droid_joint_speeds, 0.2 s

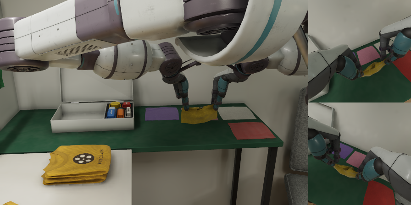R joints 57 64 -68 137 19 -75 99, 532 -192 110, 10 24 -96, 95 -33 2, 0, tips 21 46 155, 25 65 155, 9 55 85. L joints 90 37 -99 118 37 -52 78, 577 -84 111, -10 -25 -96, -90 43 -2, 0, tips 21 -47 154, 25 -66 155, 9 -54 85. Torso joints 517. Base. Camera -345 500 519, 84 -41 -35, -44 -90 -1

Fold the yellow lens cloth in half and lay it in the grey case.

[0.14, -0.36, 0.03, -0.12, -0.04, -0.28, -0.12, 1.00, 0.000, 0.000, 0.000, 0.000, 0.000, 0.000, 0.000, 0.000, 0.000, 0.10, 0.20, 0.02, -0.05, 0.14, 0.18, -0.27, 1.00, 0.000, 0.000, 0.000, 0.000, 0.000, 0.000, 0.000, 0.000, 0.000, 0.000, 0.000, 0.000, 0.00]
